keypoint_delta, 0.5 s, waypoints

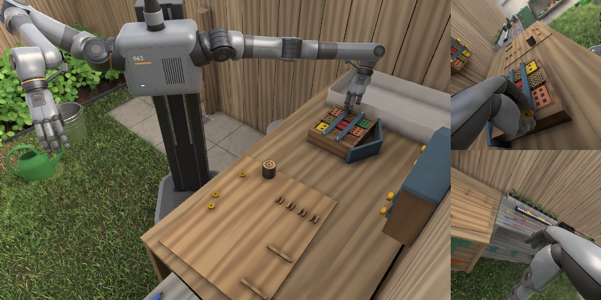R -518 593 727, 1 100 0, 37 -1 -93, 96, tips 17 -13 122, 29 106 123, 6 107 125, -18 107 121. L 502 847 1161, -1 100 -1, 51 1 86, 15, tips 17 -30 123, 25 -61 125, 6 -62 124, -13 -42 56. Base. Camera 946, -4 68 73, 100 5 0

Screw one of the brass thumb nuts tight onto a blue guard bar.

R500500500t500500500 L501499498500499507499500497t500501500i500499500m500499500r500501500 B500500500
